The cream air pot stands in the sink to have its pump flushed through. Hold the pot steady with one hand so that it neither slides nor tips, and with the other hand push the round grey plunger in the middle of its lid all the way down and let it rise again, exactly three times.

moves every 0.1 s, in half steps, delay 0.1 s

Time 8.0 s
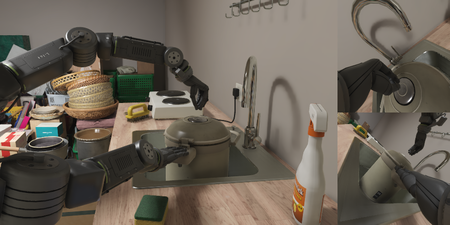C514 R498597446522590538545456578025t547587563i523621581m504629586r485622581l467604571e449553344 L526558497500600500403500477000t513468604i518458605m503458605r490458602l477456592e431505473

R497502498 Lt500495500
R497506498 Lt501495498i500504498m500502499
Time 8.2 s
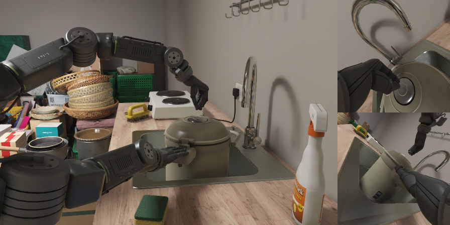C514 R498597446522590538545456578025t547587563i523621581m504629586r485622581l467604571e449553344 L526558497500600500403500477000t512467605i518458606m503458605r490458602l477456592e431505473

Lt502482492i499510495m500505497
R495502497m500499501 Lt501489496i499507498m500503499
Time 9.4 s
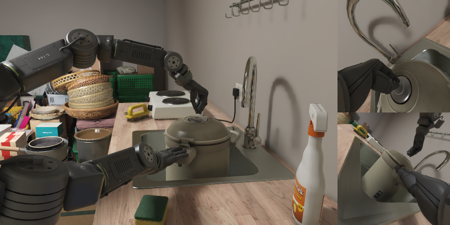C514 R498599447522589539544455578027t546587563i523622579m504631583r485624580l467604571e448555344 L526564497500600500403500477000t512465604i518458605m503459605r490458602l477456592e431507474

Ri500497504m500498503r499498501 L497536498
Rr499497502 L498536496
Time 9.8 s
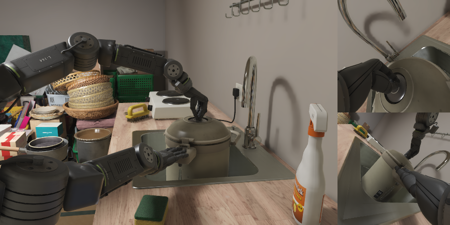C514 R498599447522589539544455578027t546587563i522623579m503631583r485624580l467604571e448555345 L526569497501600500403501477000t512465604i518458605m503460605r490458602l477456592e432509474

Rm500496505r500498501 L497530498t503480492i499512495m501504498
Rm500495506r500499499
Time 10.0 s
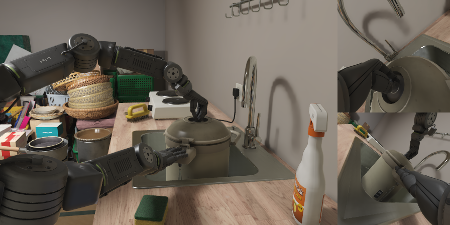C514 R497599447522589539544455578027t546587563i522622579m503631583r485624579l467604571e448554345 L526571496501600500403501477000t512464604i518459605m503460604r490458602l477456592e432510474

Ri500495506m500495507r500497501 Lt503482492
Rm500494507r500498501 Lt502489495i496505497m500502499
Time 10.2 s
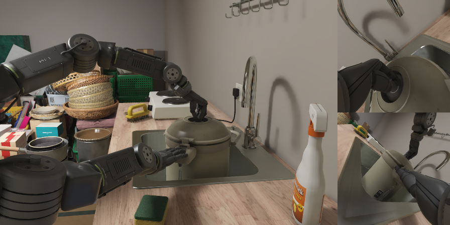C514 R497599446522589539544455578027t546587563i522622579m503631583r485623579l467604571e448554345 L526571496501600500403501477000t512461603i521462604m504460604r490458602l477456592e433510474

Ri500494506r500498502 Li496504498
Ri500495506m501494507 Lt502489495i497505498
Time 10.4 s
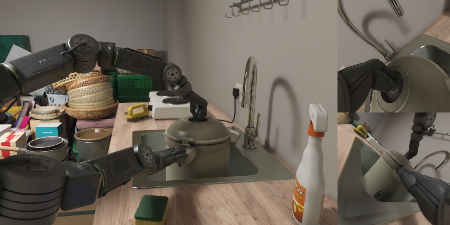C514 R497599446522589539544455578026t546587563i522622580m503631584r485622579l467604571e448555345 L526571496501600500403501477000t512460603i519462604m504460604r490458602l477456592e433511474

Ri500494506m501494507r500499503 Lt504485493i498508497m500504499
Ri500493507m501493507 L498516503
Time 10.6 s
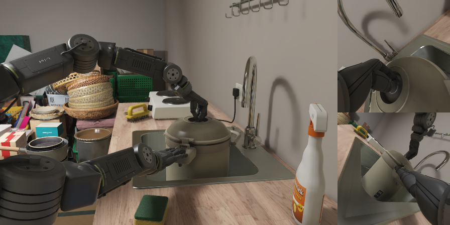C514 R497599446522589539544455578026t546587563i522622580m503631584r485622579l467604571e448555345 L526571496501600500403501477000t511460602i518462604m504460604r490458602l477456592e433511474

Rr500498503 L498506503
Rr500498503 L498494503i501508496
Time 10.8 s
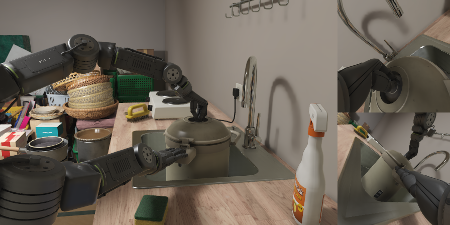C514 R497598446522589539544455578026t546587563i522621580m504630584r485622580l467604571e448555345 L526571496501600500403501477000t510460602i515462604m503460604r490458602l477456592e433511474

Ri500493507 L498478503t505485493
Ri500493507r500498503 L498470503
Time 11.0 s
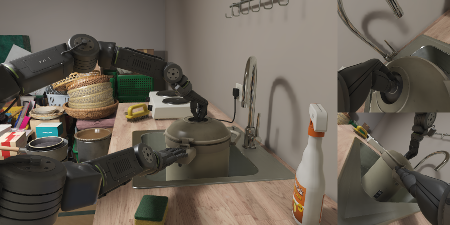C514 R497598447523589540544455577025t546587563i523621580m504630585r485622580l467604571e448555345 L526570496501600500403501477000t511460602i517462604m503461604r490458602l477456592e432510474

Rr500498502 L497468501t503491496i498504498m500502499
Ri500493508m500493507r500497503 L497472501t502492497i498503499
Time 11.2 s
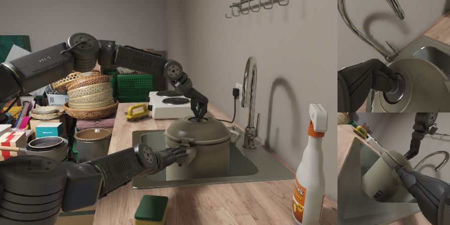C514 R498598447523589540544454577025t546587563i523621581m504629585r485622581l467604571e448555344 L526567496500600500403500477000t512459602i519463604m503460604r490458602l477456592e432509474

Rr500497503 Lt503486493i497507497m501504498
Ri499493508 L499494497
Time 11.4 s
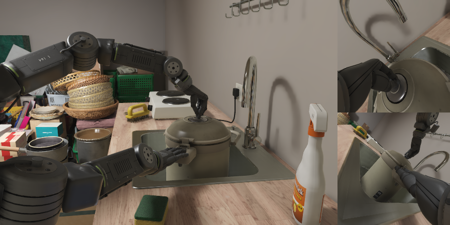C514 R498598447523589540544454577025t546587563i523621581m504629585r485622581l467604571e448555344 L526565497500600500403500477000t511459602i518461605m503459604r490458602l477456592e431508474

Ri499493507m499493507r500497503 L499510497t503491496i499507497m501503499
Ri499494506r500497504 L499524497t505487493i500508496m501505497
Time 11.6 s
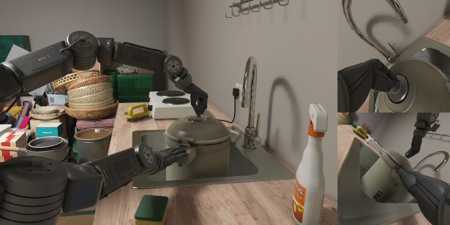C514 R498598447523589540544454577025t546587563i523621581m504629585r485622581l467604571e448555344 L526565496500600500403500477000t510459602i516461604m503458605r490458602l477456592e432508474

L498538499t505487494i500508496
Ri499493507m499493508 L497544498t503493497i499504498m500504498
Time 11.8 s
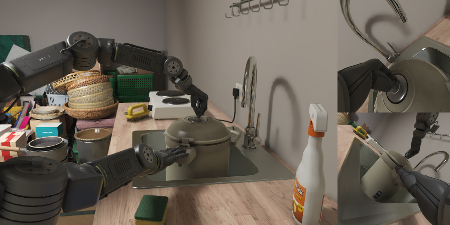C514 R498598447523589540544454577025t546587563i523621581m504629585r485622581l467604571e448555344 L526567496500600500403500477000t512459602i520463604m504459604r490458602l477456592e432509474

Rr500498503 L497544498t500497498i498499500m499501500
Rm499493507 L497540498t500503500i498496501m499499501
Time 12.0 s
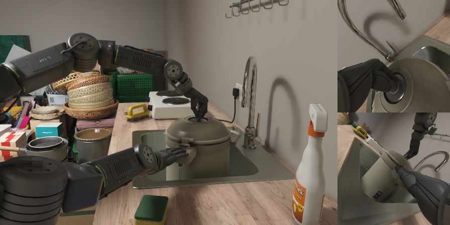C514 R498598447523589540544454577025t546587563i523620581m504629586r485622582l467604571e448555344 L526570496501600500403501477000t512459602i520463604m504460604r490458602l477456592e432510474

Rm499494507 Lt500503501i500498501
Ri499493506r500497503 L497520501t500503501i501498501m500499502
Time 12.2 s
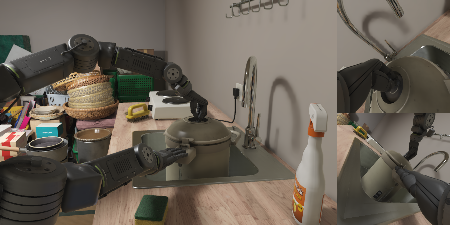C514 R497598447523589540544454577025t546587563i522620581m503629586r485622582l467604571e448555345 L526571496501600500403501477000t511460602i518462604m503460603r490458602l477456592e433511475

Rm500494507r500496504 L496508502i501497501
Rm500490510r500497503 L497494501t500501500i501498501
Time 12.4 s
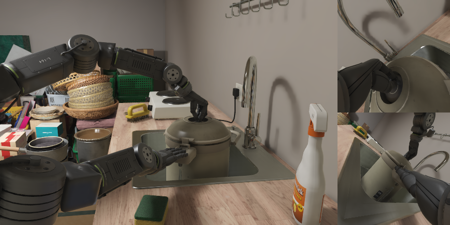C514 R497598447523589540544454577025t546587563i522620581m503629586r485622582l467604571e448555345 L526571496501600500403501477000t511460602i519463604m503460603r490458602l477456592e433511474

Ri500494507r501498502 L497478501t501493497i499502499m500501500
Rm500493506 L497468501t502486493i499506497m500503499
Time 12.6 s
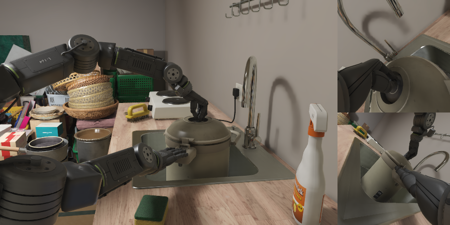C514 R497598447523589540544454577025t546587563i522620581m503629586r485622582l467604571e448555345 L526570496501600500403501477000t511460602i519462604m503460604r490458602l477456592e432510474

Rm500491508 L497468501t503486494i498507497
Ri500493507m500493506r500498503 L497472501m501504499
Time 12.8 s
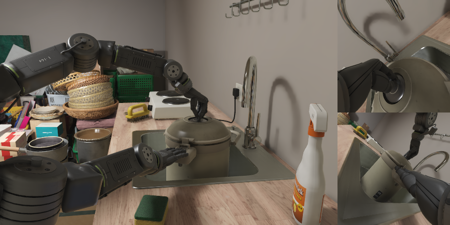C514 R498598447523589540544454577025t546587563i523621581m504629586r485622582l467604571e448555344 L526567496500600500403500477000t512458601i520463604m503460604r490458602l477456592e432509474

Li497504498
L497494498t502493497
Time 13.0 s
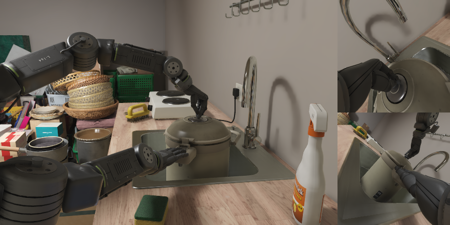C514 R498598447523589540544454577025t546587563i523620582m504629585r485622582l467604571e448555344 L526565496500600500403500477000t512456601i520463604m503459605r490458602l477456592e431508474

Rm500493507r500495505 L499510497t502494497i497504498m501503498e509502494
Rm500492507r500497502 L498524499t501499500i498502499m500502499
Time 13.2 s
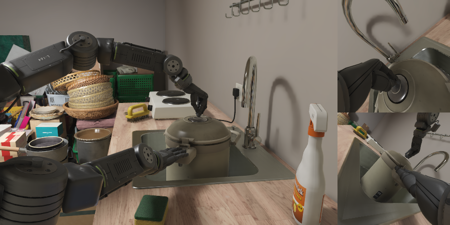C514 R498598447523589540544454577025t546587563i523620582m504628585r485622582l467604571e448555344 L526565496500600500403500477000t512456601i519462604m503460605r490458602l477456592e431508474

Ri499494506m500492508r500495504 L499538497t500506502i499498500m500499500
Rr500498502 L499544497t500506502i500498501
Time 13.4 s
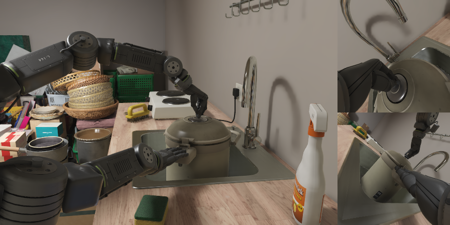C514 R498598447523589540544454577024t546587563i523620582m504628586r485621582l467604571e448555344 L526567496500600500403500477000t511457601i518462604m503460605r490458602l477456592e432509474

Rr500497503 L498546499i501498501m500499501
Rr500498502 L497540498t499505501
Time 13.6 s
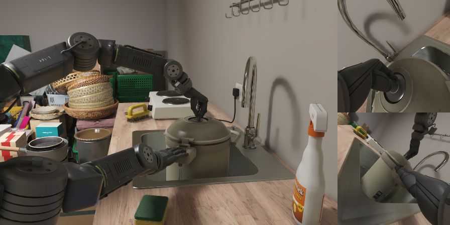C514 R498598447523589540544454577024t546587563i522620582m504628586r485622582l467604571e448555344 L526570496501600500403501477000t511458601i518461605m503460604r490458602l477456592e433510474

Rm500493508 L497530498i501498501
Rr500497503 L497520498i502498501
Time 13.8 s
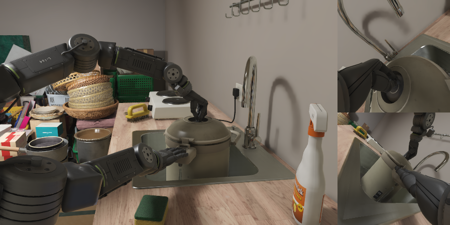C514 R497598447523589540544454577025t546587563i522620581m504629586r485622581l467604571e448555344 L526571496501600500403501477000t512458601i519462604m503460604r490458602l477456592e433510474

Rm500493507 L497506498t498505501i502497501
Rm500493507r501497504 L497488498
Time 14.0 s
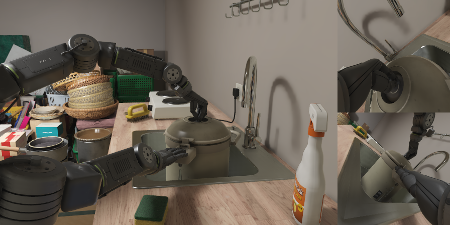C514 R497598447523589540544454577025t546587563i522621581m503629586r485622581l467604571e448555345 L526571496501600500403501477000t512458601i519462604m503460604r490458602l477456592e433510474

L497468498t497505501
L497456498t497505501i502496501
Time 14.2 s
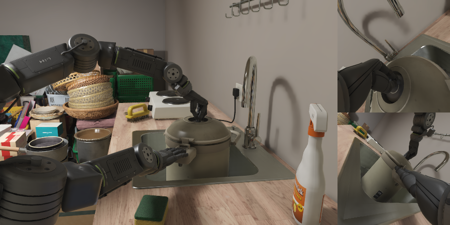C514 R498598447523589540544454577025t546587563i522621581m504629585r485622581l467604571e448555344 L526570496501600500403501477000t512458600i520462604m503460604r490458602l477456592e432509474

L499454497
L499458497
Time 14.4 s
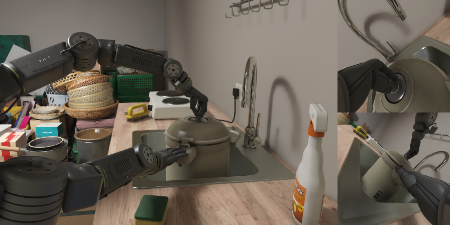C514 R498598447523589540544454577025t546587563i523621581m504629585r485622582l467604571e448555344 L526566496500600500403500477000t512459600i520461604m503460605r490458602l477456592e432508474

L499472497t496505501
Li502496502
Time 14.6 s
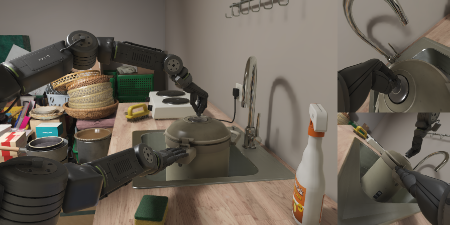C514 R498598447523589540544454577025t546587563i523620581m504629586r485622582l467604571e448555344 L526562496500600500403500477000t512459600i520462604m503460605r490458602l477456592e431507474

Rr500497503 L498496499
Lt496505500i503496501
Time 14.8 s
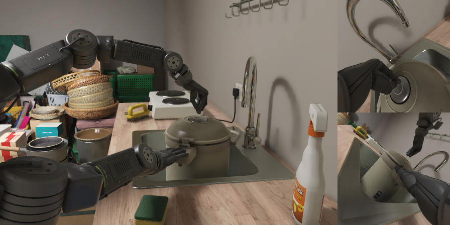C514 R498598447523589540544454577025t546587563i523620581m504629586r485622582l467604571e448555344 L526562496500600500403500477000t512459600i520461604m503460605r490458602l477456592e431507474

hold
hold
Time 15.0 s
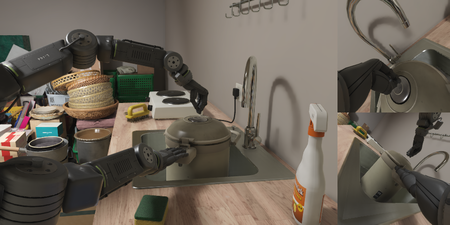C514 R498598447523589540544454577025t546587563i523620581m504629586r485622582l467604571e448555344 L526562496500600500403500477000t512460599i522459605m503460604r490458602l477456592e431507474

Lt495504501
L500500500i499500500
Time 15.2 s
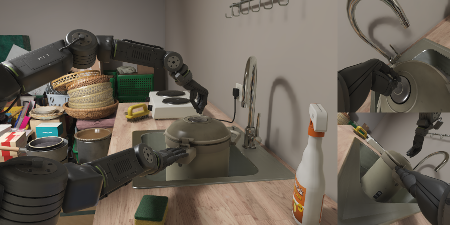C514 R498598447523589540544454577025t546587563i523620581m504629586r485622582l467604571e448555344 L526562496500600500403500477000t512461599i523458605m503461604r490458602l477456592e431507474

L500502500i498501500
Lt495511503i497499501m499497502
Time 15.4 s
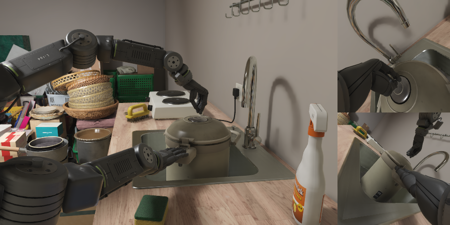C514 R498598447523589540544454577025t546587563i523620581m504629586r485622582l467604571e448555344 L526562497500600500403500477000t512461599i523458605m503461604r490458602l477456592e432507474

Lt495510502i497500500
Li498500500
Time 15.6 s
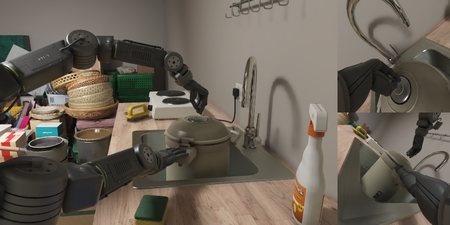C514 R498598447523589540544454577025t546587563i523620581m504629586r485622582l467604571e448555344 L526562497500600500403500477000t511464600i521457606m503460605r490458602l477456592e432507474

Lt497505501m500499500
R496508495 L498498499t500502501i500496501m500494499r500494500l500497500
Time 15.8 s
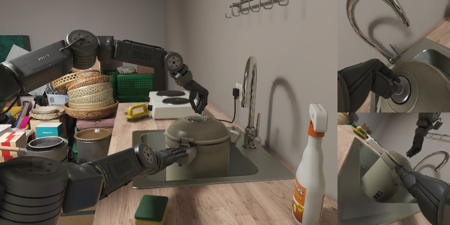C514 R498598447523589540544454577025t546587563i523620581m504629586r485622582l467604571e448555344 L526562497500600500403500477000t508470601i519459605m502458606r490458602l477456592e432507474

R495498492 L497484498t502506501i500486501m500488500r500487501l499489500
R493486489r499497504 L495466497t502511502i501483501m500484501r500485500l500485500
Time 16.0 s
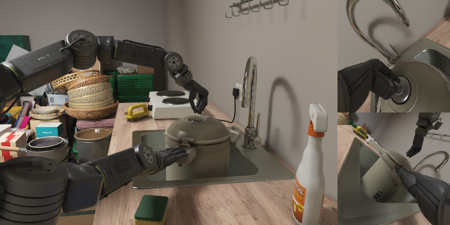C514 R498598447523589540544454577025t546587563i523620581m504629586r485622582l467604571e448555344 L526562497500600500403500477002t507471602i519458606m502456605r489455602l477454592e431507474

R487466483e513488475 L487442490t502515501i500480499m501484500r500484500l500484500
R480444471i499496504e520484459 L475420483t502517501i499481499m501484499r500484499l500482500
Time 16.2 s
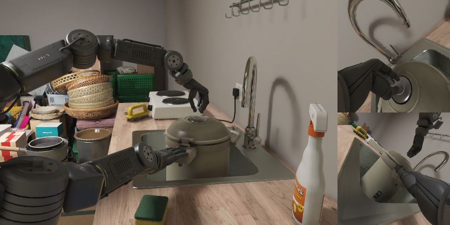C514 R497597446522589539544455578023t546587563i522618584m504627588r485620584l467604571e449554342 L526559497500600500403500477020t509478603i520446606m502445606r489445603l476444592e430505473

R468422457i500499501r500501498e526480438 L454410472t502518500i498481499m501484499r500482500l500484500
R458410446i500504496m500504496r501502497e527472428 L434408462t502518501i499481500m500481500r500484501l500481497
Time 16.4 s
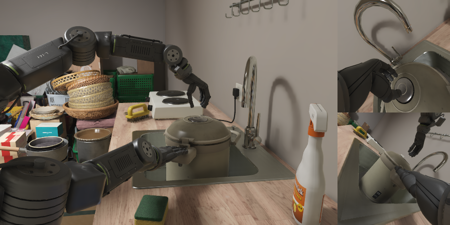C514 R496592444522590538545456578019t546587563i522615587m503623592r484619585l467604571e451553337 L524552496500600500403500477040t510488604i519434606m503436605r489435602l476433593e427500474

R451412442i501505495m500506494r501503497e524472426 L423424458t501518500i499483500m500480500r500483500l501484494
R449424441 L421440457t501515499i500486498m500483500r500486499l501490496e426444507
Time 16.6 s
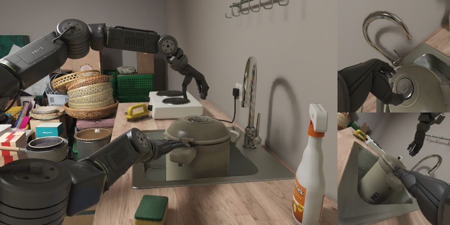C514 R493584439522590538545456578021t546587563i522617585m503624590r485620583l467604571e453551330 L519544492501600500403501477064t511499604i518422606m503424606r489424603l476422591e419494475

R457440448m500503497 L431460463r500489499l500494497
R465458458i500501499r500500499 L446472470i500496499r500493499l499494497
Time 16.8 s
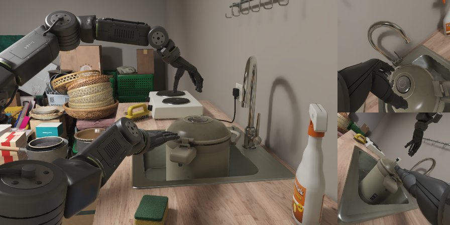C514 R488578435522590538545456578024t546587563i523620582m503628587r485622582l467604571e455549324 L512540489501600500403501477081t512509604i518414605m503413606r489415603l477417588e413490476

R477474472r500501498 L465484481t501501500
L481492489
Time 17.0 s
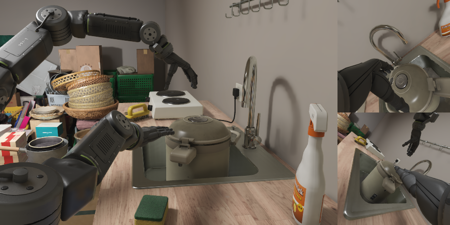C514 R485575431522590538545456578025t546587563i523620582m503629586r485621583l467604571e455548321 L508537487501600500403501477081t512511603i518411604m503411605r489411602l476413586e409488476

R494496494r500501499
Rr500502498
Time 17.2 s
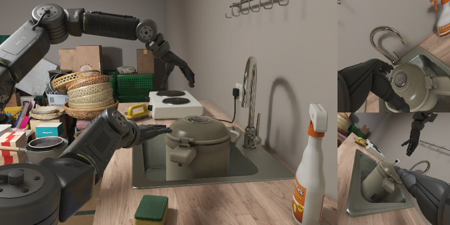C514 R485574430522590538545456578025t546587563i523621581m503629586r486621583l467604571e455548320 L506537486500600500403501477081t513511603i518411604m503411605r489410602l476412586e408488476

Rr500501498
Rr500502498 L497498498
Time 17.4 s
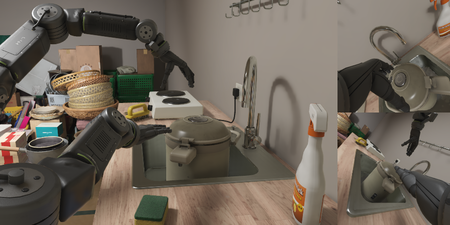C514 R485574430522590538545456578025t546587563i523621581m503629586r485622582l467604571e455548320 L507537486500600500403500477081t513511603i518411604m503411605r489410602l476412586e408488476

Rr500501499
Rr499500500
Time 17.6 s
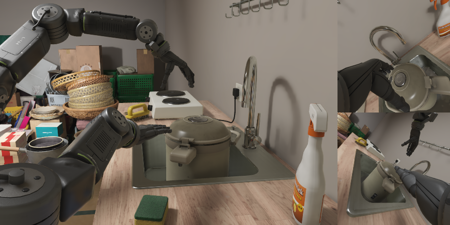C514 R485574430522590538545456578025t546587563i523621581m503629586r485623581l467604571e455548320 L506537486500600500403500477081t513511603i518411604m503411605r489410602l476412586e408488476

Rr500499501 L495496497
hold
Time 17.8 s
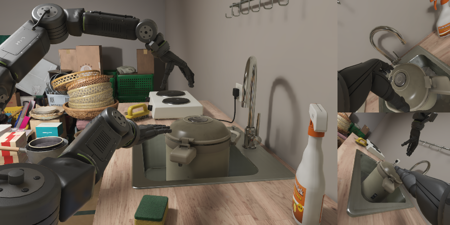C514 R485574430522590538545456578025t546587563i523621581m503629586r485622581l467604571e455548320 L506537486500600500403500477081t513511603i518411604m503411605r489410602l476412586e408488476

hold
hold
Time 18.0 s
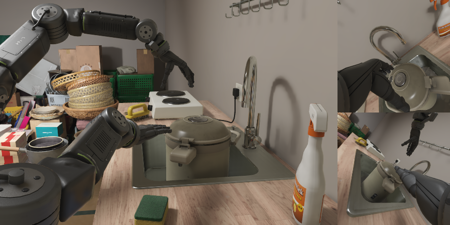C514 R485574430522590538545456578025t546587563i523621581m503629586r485622582l467604571e455548320 L506537486500600500403500477081t513511603i518411604m503411605r489410602l476412586e408488476

hold
hold
